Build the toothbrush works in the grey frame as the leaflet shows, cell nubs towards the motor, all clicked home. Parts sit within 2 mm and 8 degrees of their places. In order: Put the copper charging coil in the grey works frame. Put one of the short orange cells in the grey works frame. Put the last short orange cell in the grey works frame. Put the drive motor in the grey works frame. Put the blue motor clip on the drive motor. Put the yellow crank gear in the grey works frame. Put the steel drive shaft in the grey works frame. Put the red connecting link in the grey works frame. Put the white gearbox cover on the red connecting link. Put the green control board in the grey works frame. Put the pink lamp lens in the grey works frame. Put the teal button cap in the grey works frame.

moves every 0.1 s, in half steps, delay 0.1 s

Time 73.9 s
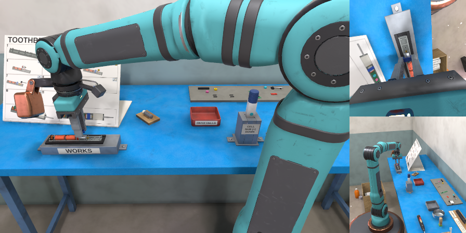C532 R431598390500600500501500400021

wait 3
R502500500
R502502500
R502506500
R502508498
R502510498
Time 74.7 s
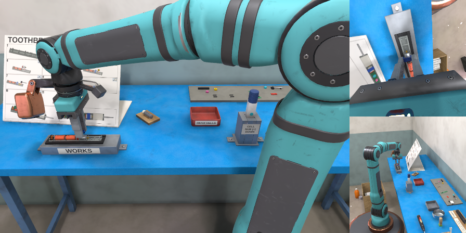C532 R431599390500600500501500400021

R502508498
R502506498
hold
R502504498
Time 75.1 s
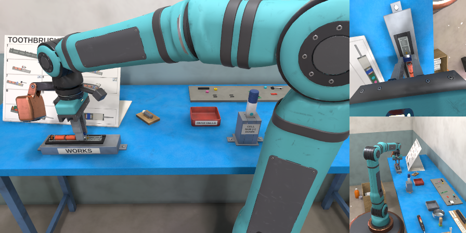C532 R431601390501600500501500400021

R502508498
R502516498
R502524498
R502526498
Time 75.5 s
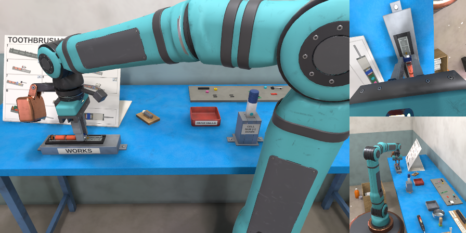C532 R431601390500600500501500400021

R502524498
R502508498
R502494498
R502492498
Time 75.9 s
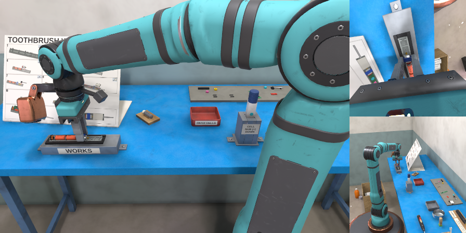C532 R431602390500600500501500400021

R502492498
hold
hold
hold
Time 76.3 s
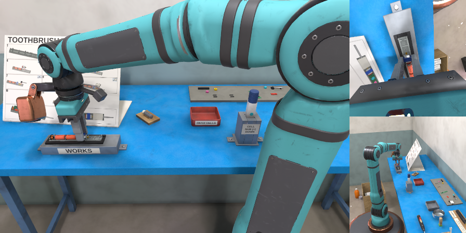C532 R431601390501600500501500400021

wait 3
R502500498
R502502498
hold
hold
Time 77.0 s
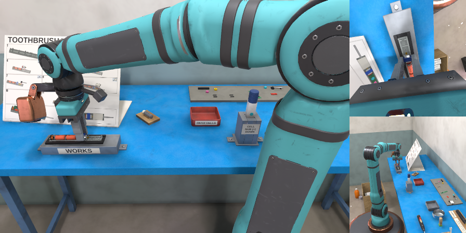C532 R431602390500600500501500400021

hold
R502498498
hold
hold
R502498498500502500510
R502498498500502500506
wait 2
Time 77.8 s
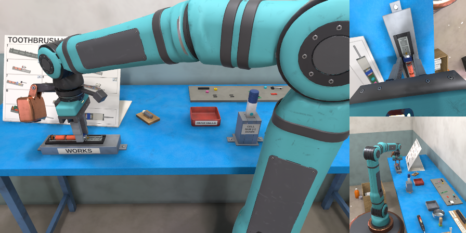C532 R431602390500600500500500400027

R502490498
R502476498
R512466506
R530468522500498502500
R556476540
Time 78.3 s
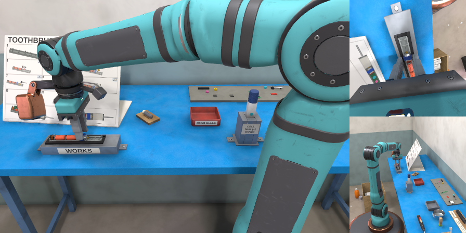C532 R432598390500600500500500400027

R578486556500496500500
R593492567
R601494576
R602496578502498500500
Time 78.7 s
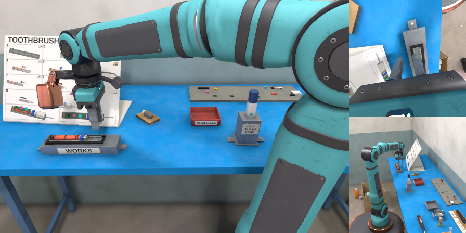C532 R445596401500600500502500400027

R604498579
R604498579502496500500
R603498580
R603498580
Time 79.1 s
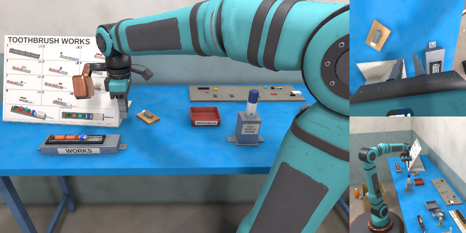C532 R463596415499600500504500400027

R602498581
R602498583
R600498583
R600498583
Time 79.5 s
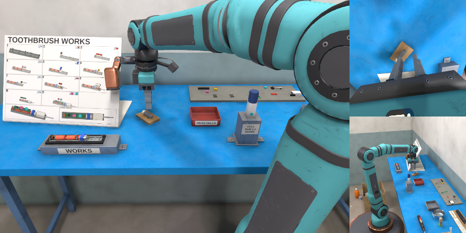C532 R481596430499600500504500400027

R600498583
R600498585
R600498585
R600498587500502498500
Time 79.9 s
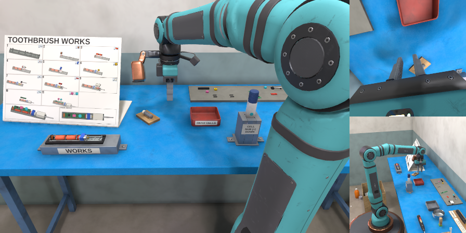C532 R498596445499600500504500400027

R600498585
R598498587502504498500
R596500586
R597498588502504498500
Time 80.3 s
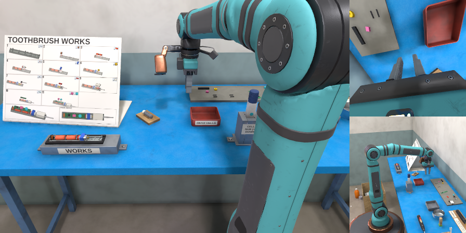C532 R515595460499600500503500400027

R595500589500504498500
R596500587500504498500
R590504584500504498500
R581514575
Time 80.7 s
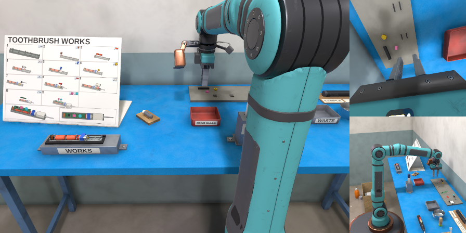C532 R532596475499600500501500400027

R566526561
R546534542502502498500
R526532522
R510526508
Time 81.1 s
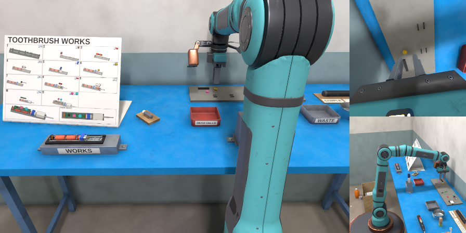C532 R543601486499600500499500400027

R502518500
R500510500
hold
hold
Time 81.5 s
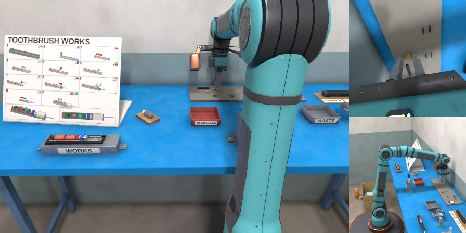C532 R544604487500600500499500400027

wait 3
R498498498
hold
hold
R498498498
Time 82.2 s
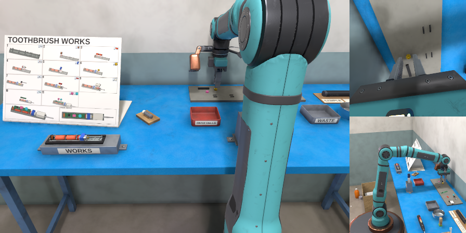C532 R544604487500600500499500400027

hold
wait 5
R500502498500500500496
R500508496
R500514496
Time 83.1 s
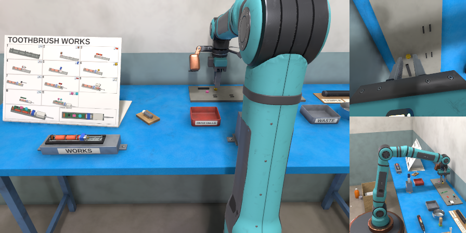C532 R544605487500600500499500400023

R500516498
R500514498
R500510500
R500504498
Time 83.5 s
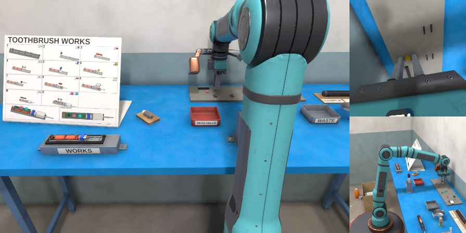C532 R544608486500600500499500400023

hold
hold
R500498498
hold
R500498498500500500477
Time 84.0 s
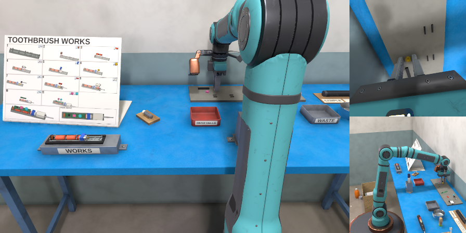C532 R544608486500600500499500400023

hold
hold
hold
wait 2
R500482498
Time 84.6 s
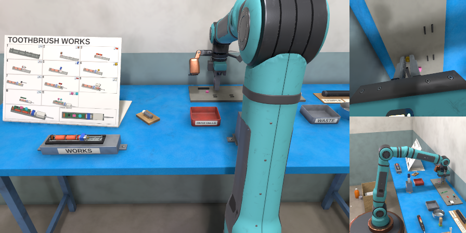C532 R544608486500600500499500400012

R498464496
R490442490
R478434478
R454442456
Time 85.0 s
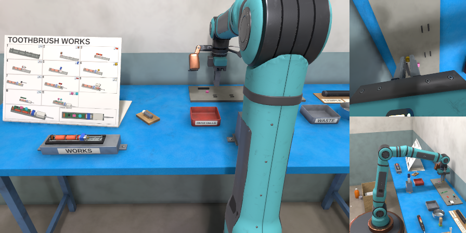C532 R542600485500600500499500400012

R431458435
R413476419
R403488411
R399496407
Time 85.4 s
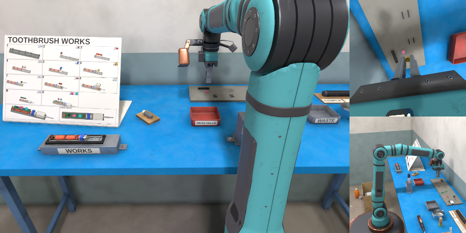C532 R528595472501600501499501400012

R399498405
R399500405
R401498407
R399498407
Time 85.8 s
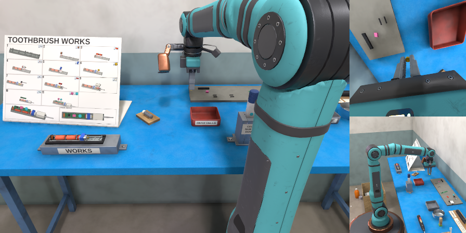C532 R510595456501600501499501400012

R399498407498498502500
R399498405
R399498407
R400498406
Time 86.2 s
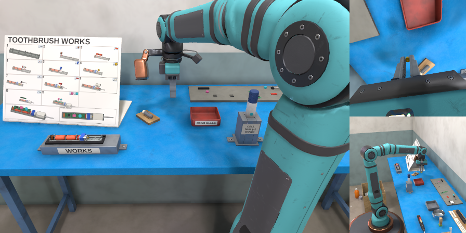C532 R492595440501600500500500400012

R400498406
R400498406
R398500404
R398500404
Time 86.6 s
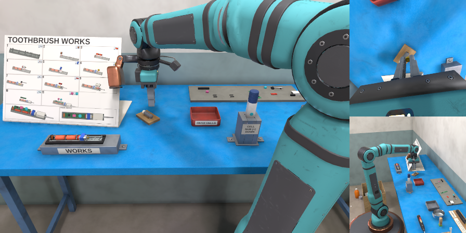C532 R474595423501600500500500400012

R398498406
R400498406500498502500
R400498406
R400498408
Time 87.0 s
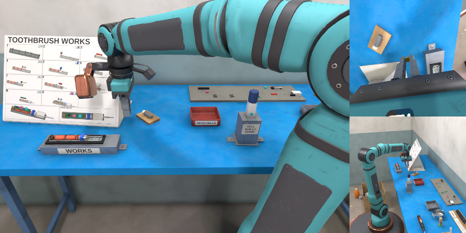C532 R456595407501600501501501400012

R404498412
R414500423
R430502436
R452512456
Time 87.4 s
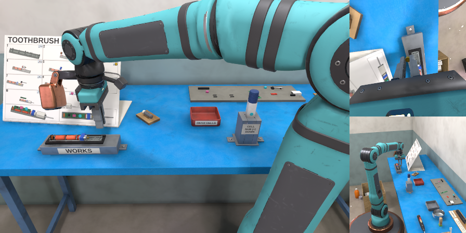C532 R441595393500600501501501400012

R474520474
R490520490
R498514496
hold
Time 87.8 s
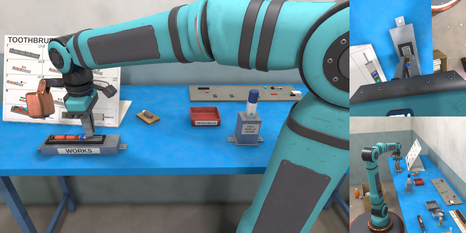C532 R437599390500600500501500400012

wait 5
R504498498
hold
hold
hold
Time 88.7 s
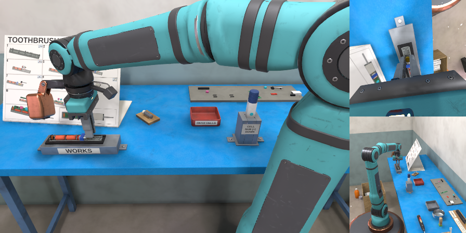C532 R438599390500600500501500400012

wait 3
R502500500
R502502500
R504506500
R502506498
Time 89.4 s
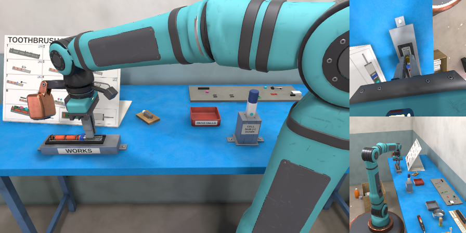C532 R438600390500600500501500400012

R502508498
R502506498
R502506498
R502506498
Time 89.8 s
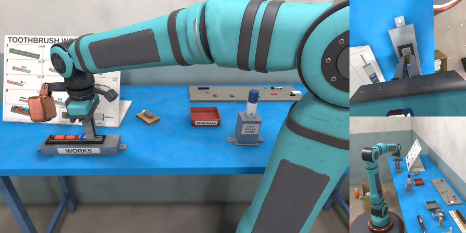C532 R438602390500600500501500400012

hold
R502502498
R502500498
hold
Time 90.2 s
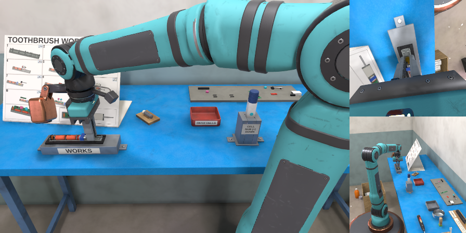C532 R438603390500600500501500400012

hold
hold
R502498498500500500512
hold
hold
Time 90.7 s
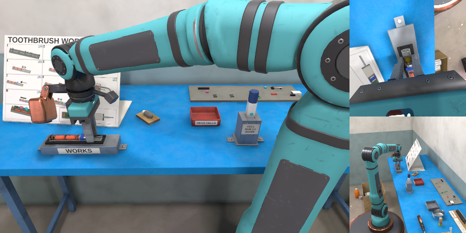C532 R438603390500600500501500400024

hold
R502488498
R502474498
R508462502
R522460510
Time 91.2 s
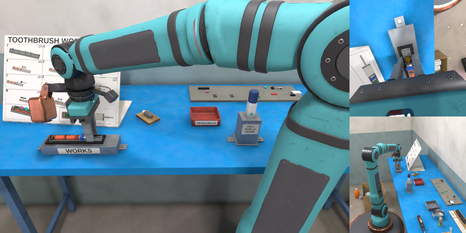C532 R438600390500600500501500400024

R544466524500500502500
R570478539500500504500
R593490553500500506500
R615496566
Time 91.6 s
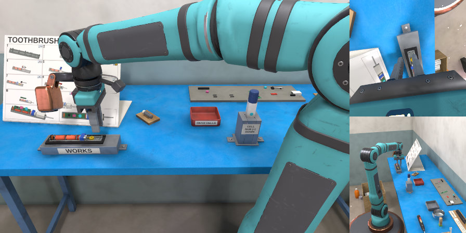C532 R446595395498600500501500400024

R627498574502500504500
R632498577502500506500
R634498577502502506500
R636498576502502506500
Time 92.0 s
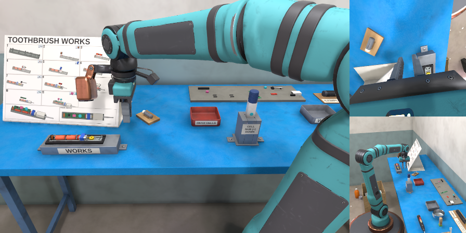C532 R468595408494600500501500400024

R635498579502500504500
R633498579502500504500
R635500578500500504500
R634500578500500504500
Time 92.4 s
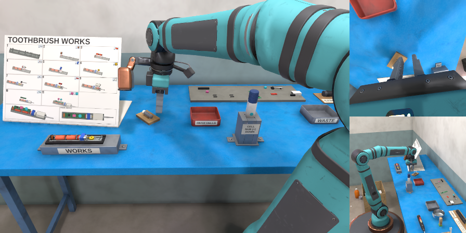C532 R491595422490599500501500400024

R634498579502500504500
R634498579502500504500
R634498578
R635500579500500502500
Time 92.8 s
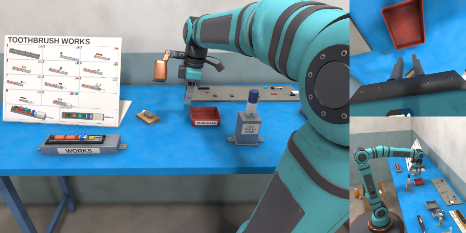C532 R515595436486599500501500400024

R635498579502500504500
R635498580502502504500
R635498578502502504500
R634498579500500504500
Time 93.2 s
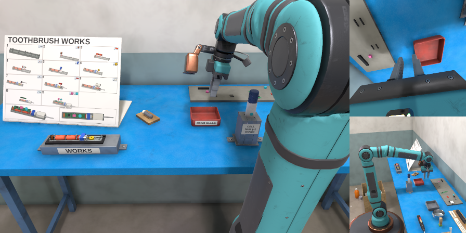C532 R539595450483598500500500400024

R635500578500500504500
R634498579500500504500
R634500578500500504500
R634498578502500504500
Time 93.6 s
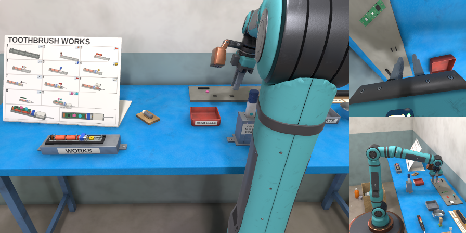C532 R562595464479598500500500400024

R633500579502502504500
R633498579502502504500
R627500575500500504500
R618502570500500504500
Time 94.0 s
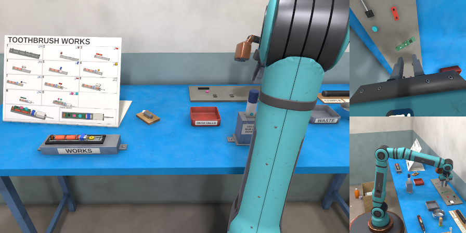C532 R586595478475597500500500400024

R597512556
R576524544500500502500
R547534529500500502500
R526534515
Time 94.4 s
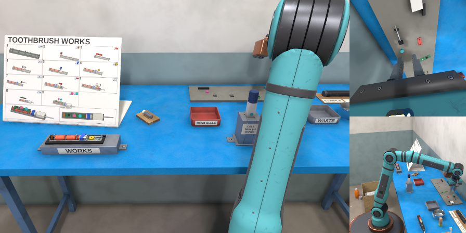C532 R603598488473596500500500400024

R507530505
R500518500
R498510500
hold
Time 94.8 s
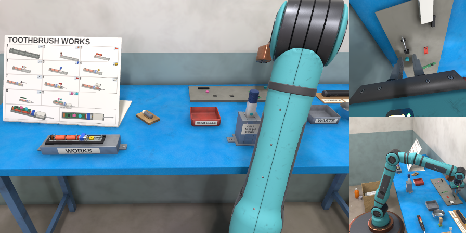C532 R605603490472596500500500400024

hold
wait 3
R496498498
R494498497
hold
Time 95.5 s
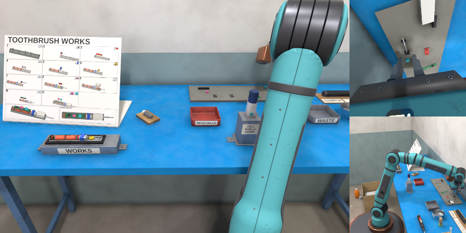C532 R605604490473596500500500400024

R496496498
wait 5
R498500500502504500500
R498506500502508500500
R498516500
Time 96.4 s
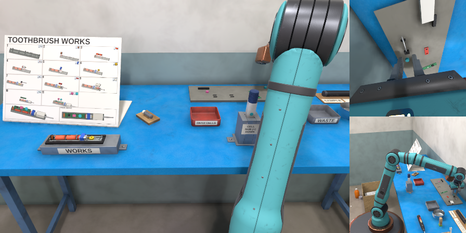C532 R605604490472596500499500400024

R498524498500504500500
R498520498
hold
hold
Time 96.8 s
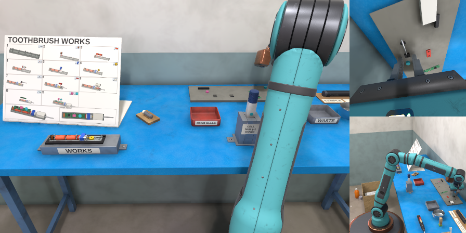C532 R605608490472596501496500400024

hold
R498496498500500500476
hold
hold
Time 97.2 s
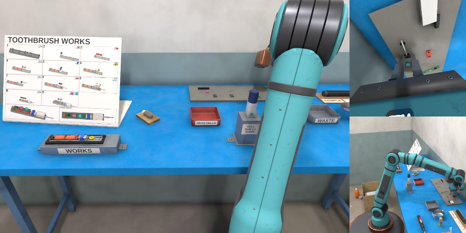C532 R605608490472596501496500400013

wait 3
R498482500
R496464498
R487442491
R471434482
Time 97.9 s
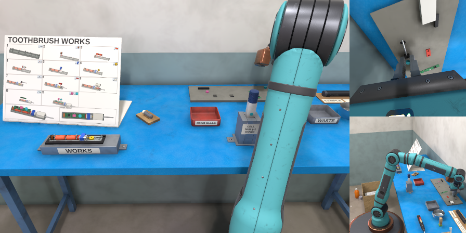C532 R605604490472596501496500400013

R442440466
R416454449
R389476431
R372488420500498500500
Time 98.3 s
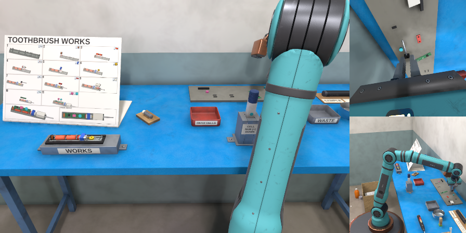C532 R594595484473596501496500400013

R364496416
R360496415
R360498415
R358498415
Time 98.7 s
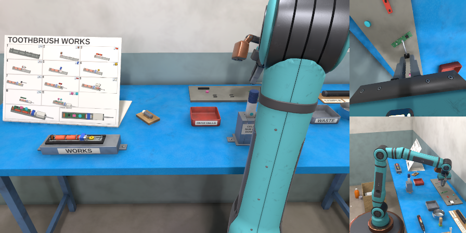C532 R570594469473596501497500400013

R360498413500498502500
R360498415
R360498414
R361496414
